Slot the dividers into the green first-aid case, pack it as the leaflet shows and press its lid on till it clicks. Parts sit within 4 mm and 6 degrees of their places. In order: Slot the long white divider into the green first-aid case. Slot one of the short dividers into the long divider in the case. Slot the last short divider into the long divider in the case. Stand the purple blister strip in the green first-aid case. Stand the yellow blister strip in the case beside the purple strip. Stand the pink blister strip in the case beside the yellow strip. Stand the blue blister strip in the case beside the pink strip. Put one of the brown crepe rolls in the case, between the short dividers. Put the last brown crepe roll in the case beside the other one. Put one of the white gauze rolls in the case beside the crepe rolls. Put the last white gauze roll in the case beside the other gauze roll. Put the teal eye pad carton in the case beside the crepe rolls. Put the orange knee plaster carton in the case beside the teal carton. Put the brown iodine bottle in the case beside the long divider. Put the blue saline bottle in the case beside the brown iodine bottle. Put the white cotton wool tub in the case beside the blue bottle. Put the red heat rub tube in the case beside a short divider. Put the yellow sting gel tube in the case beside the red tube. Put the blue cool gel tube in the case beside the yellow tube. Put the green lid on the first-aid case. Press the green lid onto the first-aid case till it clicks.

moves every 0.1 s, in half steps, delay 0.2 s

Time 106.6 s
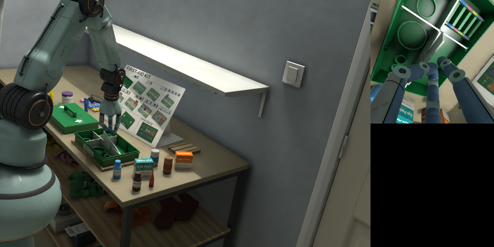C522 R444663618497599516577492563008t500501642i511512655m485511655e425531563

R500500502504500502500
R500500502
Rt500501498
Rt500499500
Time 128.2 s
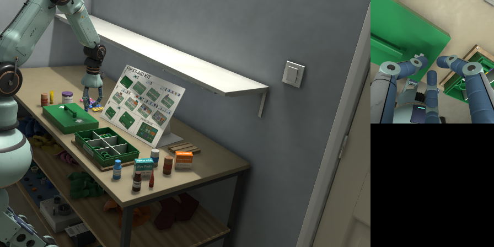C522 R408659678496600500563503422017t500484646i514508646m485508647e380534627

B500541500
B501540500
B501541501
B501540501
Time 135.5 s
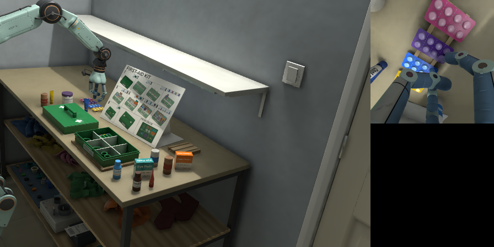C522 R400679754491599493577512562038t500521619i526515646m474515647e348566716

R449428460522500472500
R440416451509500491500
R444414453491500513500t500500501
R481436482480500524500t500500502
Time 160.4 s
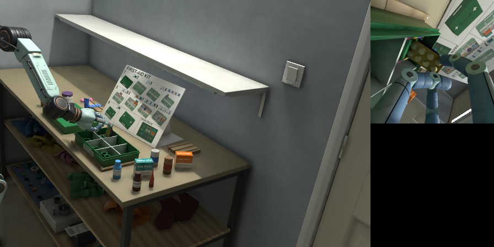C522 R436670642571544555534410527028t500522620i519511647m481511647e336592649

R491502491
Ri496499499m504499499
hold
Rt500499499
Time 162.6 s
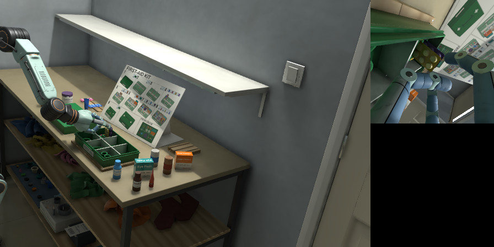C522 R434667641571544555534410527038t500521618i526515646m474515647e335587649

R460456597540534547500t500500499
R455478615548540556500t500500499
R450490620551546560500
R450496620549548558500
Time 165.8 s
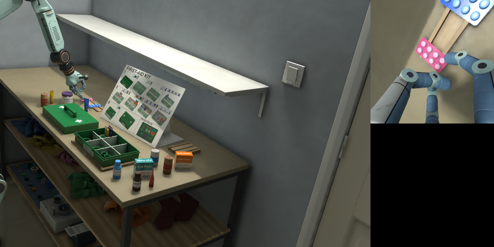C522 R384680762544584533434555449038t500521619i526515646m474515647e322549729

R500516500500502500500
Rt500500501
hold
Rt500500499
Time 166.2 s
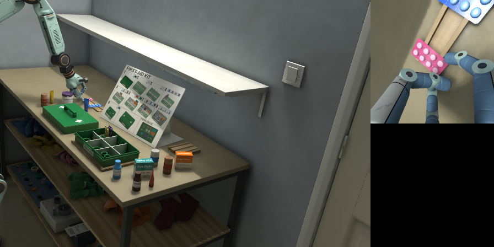C522 R384683763544584533433555450038t500521619i526515646m474515647e323552730

Rt500500499
Rt500500499i497499501m503499501
hold
Rt500500501m503498501
Ri497498500m504498500
Ri496498500m504497499
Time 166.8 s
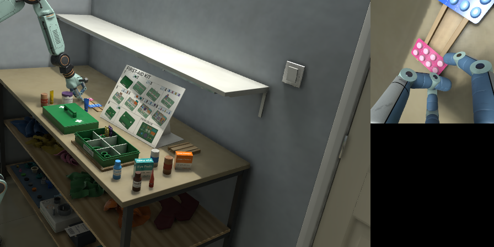C522 R384683763544584533433555450036t500521618i524514647m476514648e323552730

Rt500500499i496498500m505497499
Ri496497499m505497499
Rt500500499i497498499m503499499
Ri497498499m503499499
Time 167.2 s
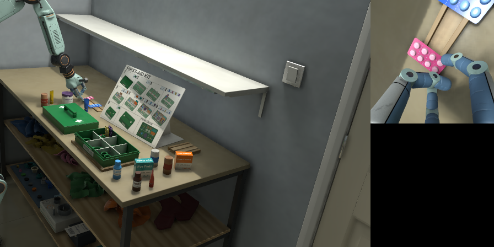C522 R384683763544584533433555450029t500521619i520512647m480511647e323552730

Rt500500501i495498499m503499499
Ri494498498m504499499
Ri493499498m505499499
Rt500500499m506499498
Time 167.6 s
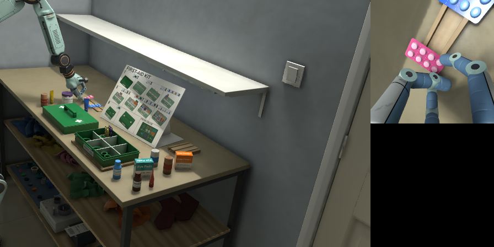C522 R384683763544584533433555450028t500521619i519510647m481510647e323552730

R498486498
R494460496
R487434489
R477418482
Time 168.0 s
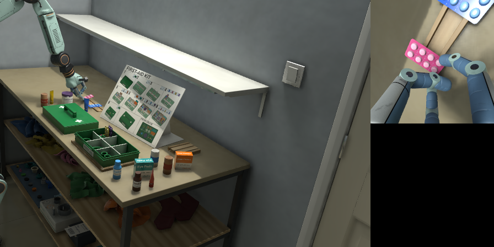C522 R384679762544584533433555450027t500522618i519510647m480510647e321548729

R472412478
R472410474498498498500
R481412460495488494500
R493418439489474485500
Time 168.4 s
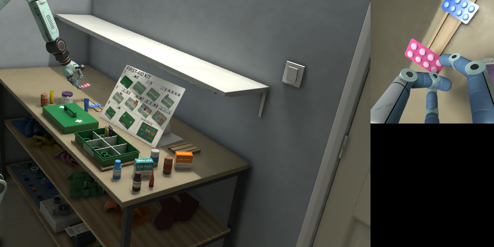C522 R378660758545583533434555450027t500521618i519510647m480510647e308534722

R511434419482458476500
R530456400475442468500
R547478391469432463500
R557494388467430459500
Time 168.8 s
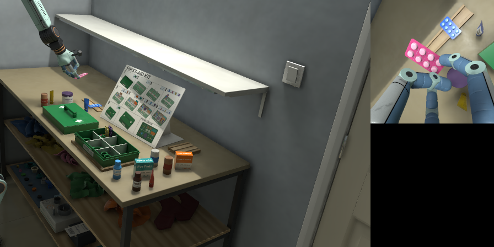C522 R379646744548581535456557430027t500522618i519510647m480510647e299526714

R559500390466432455500
R559502388464432453500
R559502388462434451500
R561502389460436449500
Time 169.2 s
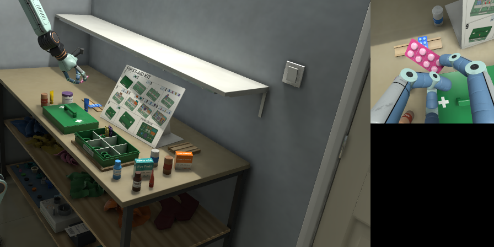C522 R391644719553574541515539409027t500521618i519510647m480510647e305528703

R561502389458438448500
R559502388456440448500
R559502390456442446500
R559500392456444446500
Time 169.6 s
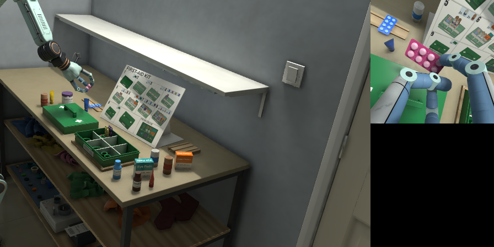C522 R406644691560565547568490427027t500521618i519510647m480510647e317538685

R561502391454446444500
R561502389453448442500
R559504388451452442500
R559508392451454442500
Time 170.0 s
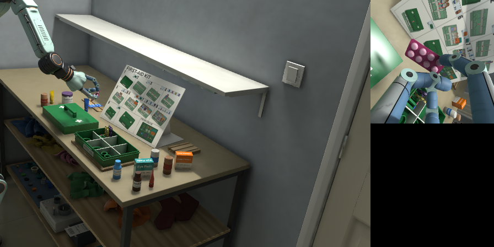C522 R417644670564557551576446465027t500522618i519510647m480510647e323547673

R554520400454460446500
R547536412460466453500
R537552435469476463500
R523568462482486476500
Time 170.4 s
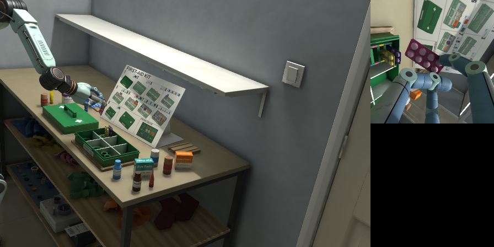C522 R429647647568548555551415512027t500521618i519510647m480510647e329564658

R511566485491494489500
R502556496496500496500
R500540502
hold
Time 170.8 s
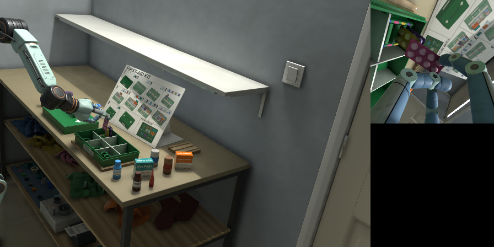C522 R433660640570545556535411528027t500522618i519510647m480510647e333583649

R500504500
R500500500
hold
R500512500
R500532500
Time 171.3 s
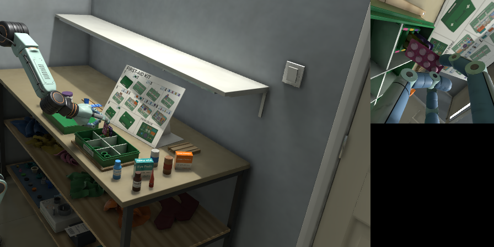C522 R433664640570545555535410528027t500521618i519510647m480510647e334586649

R498538500500502500500
R494530498
R491518493
R487510489
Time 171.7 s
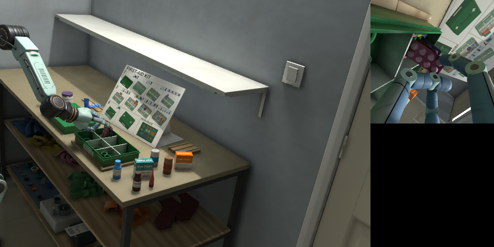C522 R433670639571545555535411527027t500522618i519510647m481510647e335590648

R489504491t500500499
R494502496
Ri496499499m504499499
Rt500500501
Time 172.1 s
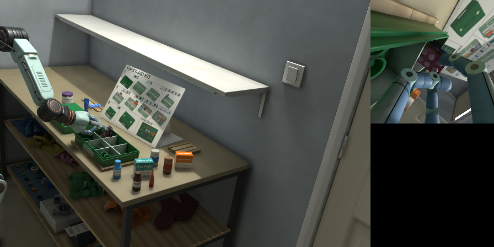C522 R431672638571544555535410527028t500521618i519510647m480511647e334591647

Rt500500502
Rt500500502i503501499m497501499
hold
Rt500500499
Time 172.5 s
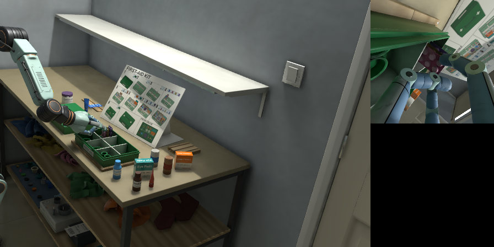C522 R431672638571545555535410527029t500521619i520510647m480511647e334591647

Ri503502500m497503500
Ri503503500m497503500
Ri503503500m497503500
Rt500500501i503503500
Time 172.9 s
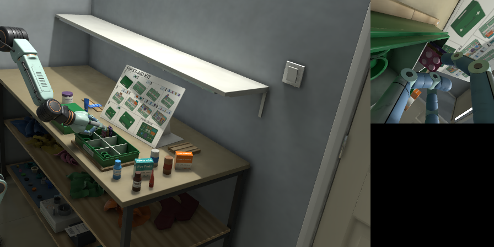C522 R431672638571545555535411527034t500522618i523512647m476514647e334591647

Rt500500502
hold
Rt500500499
Rt500500499
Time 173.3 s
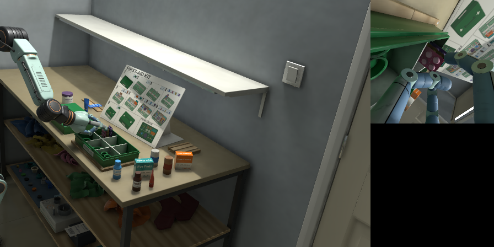C522 R431672638571545555535411527039t500522618i526515647m474515647e334591647

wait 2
R498472502500500504500t500500501
R495442510499500510500
R492424527500502522500
R486422547505508539500t500500499
R484446575521520558500
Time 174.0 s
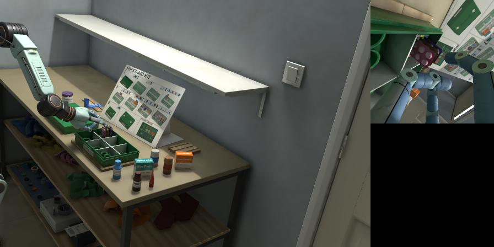C522 R430664639568549554540413527039t500521619i526515647m474515647e333580650

R484474599536534571500
R483496609538544575500
R483502607536548575500t500500501
R483502611532554575500
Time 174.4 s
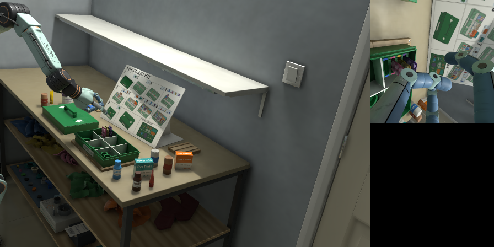C522 R426655657552566554577437502039t500522618i526515647m474515647e333565663

R485504613526558574500
R485506615520560572500t500500499
R483506613515562567500
R481502611511568565500
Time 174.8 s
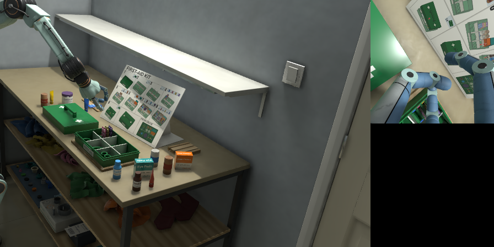C522 R422656678536577553591484462039t500522619i526515647m474515647e334560674

R480498603507572561500
R478494593503574556500t500500501
R477492584498576552500
R477488580496580546500
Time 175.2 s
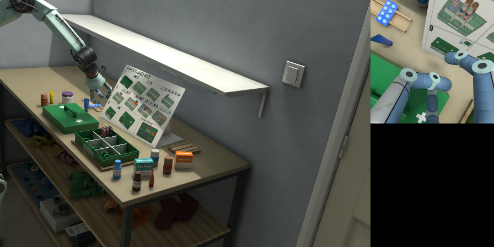C522 R417657705519587545552530420039t500522618i526515647m474515647e334555692

R475488580495582542500t500500499
R475486580493582536500
R475488580491584531500
R473494580490586525500
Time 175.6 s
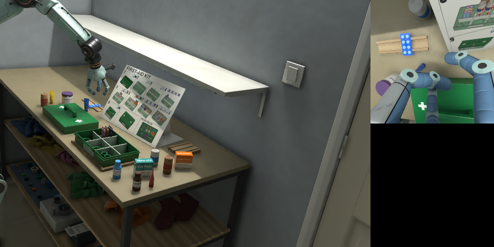C522 R412655720512593535495535407039t500522619i526515647m474515647e331552702

R472504578490582521500t500500501
R471536562489564513500
R473570542487540507500
R476586526488520503500t500500499
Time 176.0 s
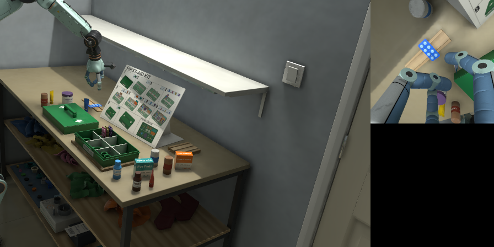C522 R406655739510598519430521431039t500522619i526515647m474515647e327550716

R481584513490508501500
R485570507494502500500
R492552503496500500500
R496530500t500500501
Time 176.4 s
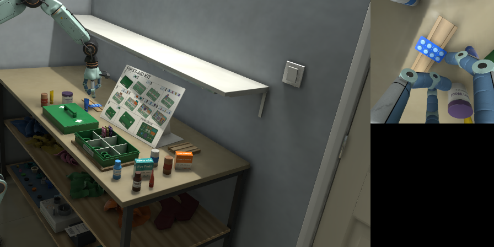C522 R401671743510599510421513440039t500522618i526515647m474515647e330555721

R498510500t500499502
hold
Rt500500499
R500502500
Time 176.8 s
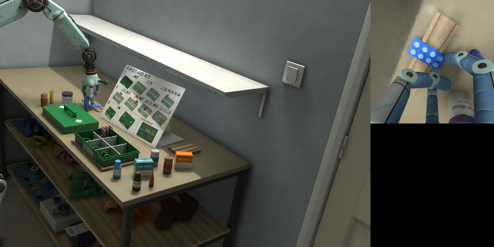C522 R400679743510599508421512440039t500521619i526515647m474515647e332559722

R498512500500502500500
R496522500498504500500
R496526500t500500501
R498522500
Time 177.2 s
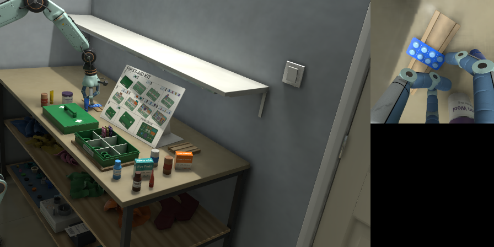C522 R400681743510599508420512441039t500521618i526515647m474515647e332559723

R500512498t500500501
Rt500500499
hold
hold
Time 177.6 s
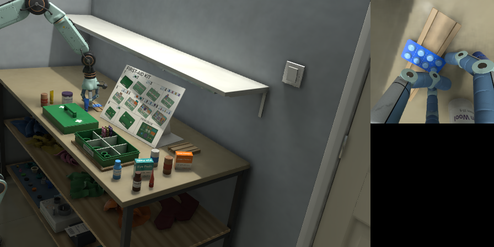C522 R400684743510599507420512441039t500521619i526515647m474515647e333562723

Ri498498501m502498501
Rt500500501
Rt500500502i497498501m503498501
Rt500500501i496498500m504498500
Rt500500499i496498499m504498499
Rt500500499i495498499m505498499
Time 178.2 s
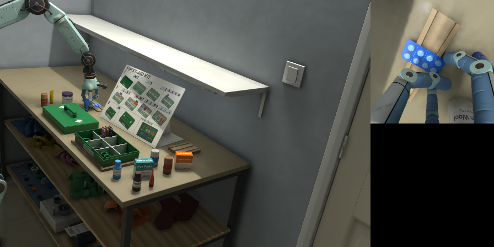C522 R400684743510599507420512441035t500521619i524514648m476514648e333562723

Rt500500499i496498499m504498499
hold
Rt500500501i496498499m504498499
Ri495498499
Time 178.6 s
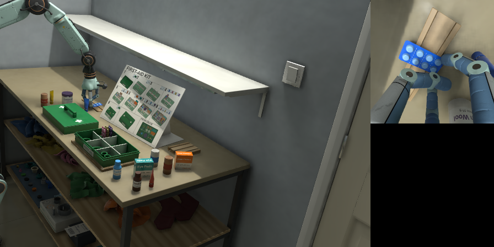C522 R399684743510599507420512441029t500522618i521511647m480511647e333562723

Ri495499499m505498499
Rt500500499i494499499m505499499
Ri493500498
R498480498502500498500
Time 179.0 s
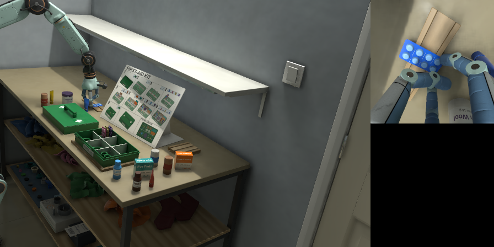C522 R399684743510599507420512441028t500521619i520510647m480511647e333562723

R494454496504500494500
R487428489507500491500
R479416484509500489500
R478408480511500485500
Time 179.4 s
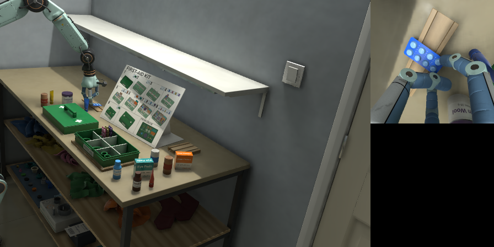C522 R399679743512599509420515441028t500522618i519511647m480511647e331557722

R478406478513500485500
R480404474513496485500
R485406467511490483500
R504422448506470480500
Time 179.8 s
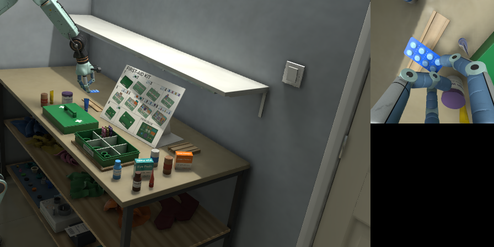C522 R394657738524595518423530443028t500521618i519511647m480511647e315537714

R528444426500450478500
R549472412492432475500
R564500407486424473500
R568514407484420469500
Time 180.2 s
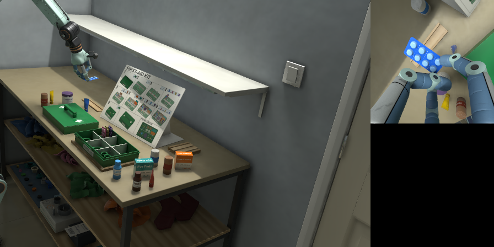C522 R397641726532590529448543426028t500521618i519511647m480511647e310532705

R568514407485420465500
R563514411485422459500
R561514413486424455500
R557512412484426451500
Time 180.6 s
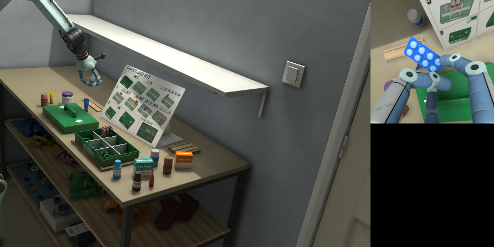C522 R411643706534586539508538408028t500522618i519511647m480511647e322541693

R549508412482430446500
R535502411479436442500
R524496406475438438500
R514490405471442433500
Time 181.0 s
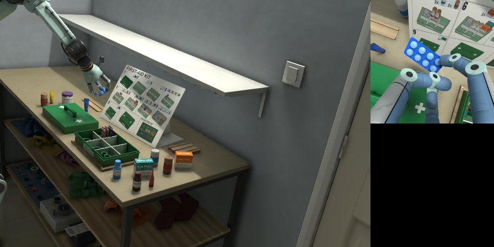C522 R422645689540578548560518422028t500521618i519511647m480511647e328549683

R508488402469446431500
R506486404465450431500
R506488404460454429500
R505488408456458426500
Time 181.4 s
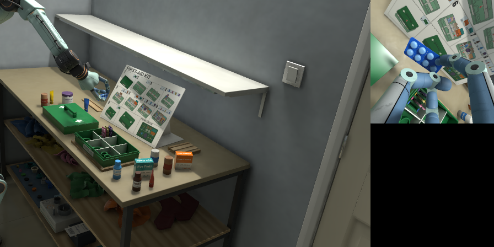C522 R426642666555564554583461461028t500522618i519511647m480511647e329556667

R505490410452462426500
R507496410448466428500
R507504412446470429500
R507536438460478451500
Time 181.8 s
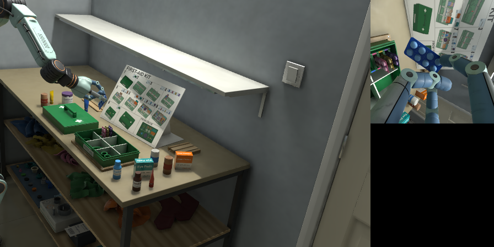C522 R428639645570547554553415505028t500521618i519511647m480511647e327563655

R508570475481488482500
R508588501496494504500
R505584514505498514500
R503574514509502515500
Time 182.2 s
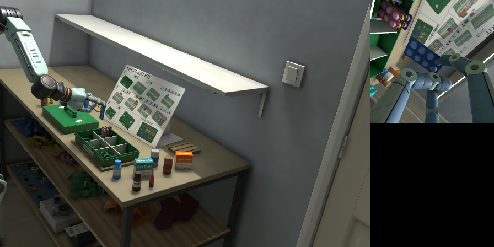C522 R430649634574540554526409532028t500522618i519511647m480511647e330577648

R503558510507502511500
R502536506502500506500
R500514502500500504500
hold
